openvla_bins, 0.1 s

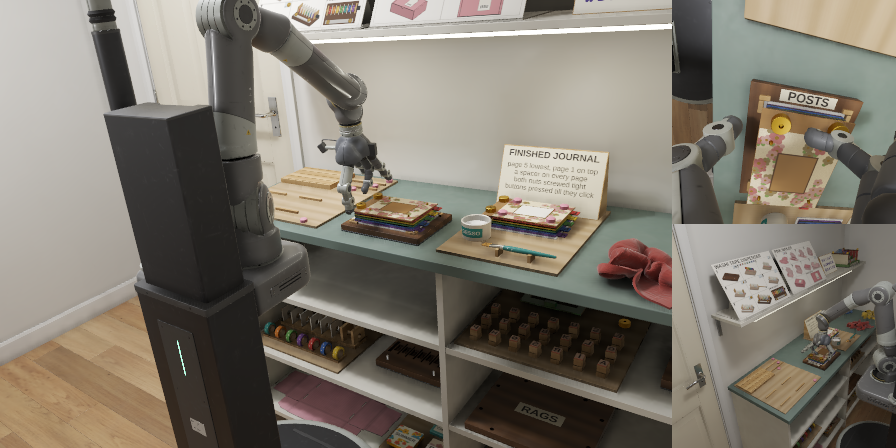R 64 -74 1588, 14 90 42, 48 -43 76, 69, tips 0 -61 176, 30 124 157, 0 32 160, -30 123 158. Base. Camera 1435, -11 -92 -37

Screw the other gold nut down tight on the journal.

128 129 128 124 97 116 91 128 130 127 128 128 128 128 128 128 128 128 128 128 128 128
